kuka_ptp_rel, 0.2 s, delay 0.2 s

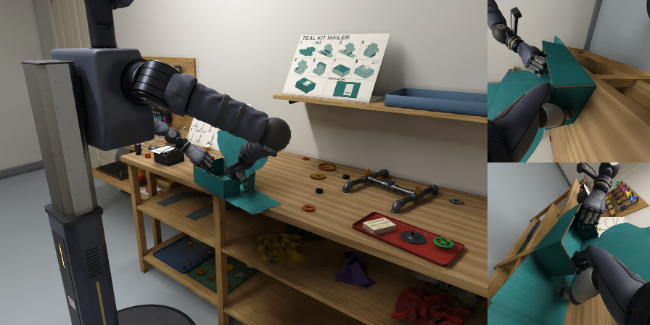R joints 57 45 -94 97 61 -22 -29, 503 -111 821, 34 0 -94, 16 99 6, 38, tips 16 20 124, 21 73 125, 4 73 125, -12 74 122, -27 76 109. L joints 57 47 -98 91 98 -10 -92, 537 135 819, 62 -10 -77, 17 99 1, 4, tips 15 -50 123, 21 -69 124, 4 -69 124, -12 -69 121, -28 -72 109. Torso joints 776. Base. Camera -461 -1004 1381, 70 64 -33, 67 -74 -1

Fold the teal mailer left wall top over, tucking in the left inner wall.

R: PTP_REL {A1 -2.30, A2 0.03, A3 2.11, A4 -0.19, A5 -5.19, A6 0.93, A7 0.93}
R: GRIP(37.9)
R: SET_thumb({thumb_x -1.3, thumb_y 0.2, thumb_z 0.1})
L: PTP_REL {A1 0.10, A2 -0.02, A3 -0.13, A4 0.02, A5 -0.13, A6 0.06, A7 0.19}
L: GRIP(0.0)
L: SET_ring({ring_x 0.3, ring_y 1.2, ring_z 0.0})
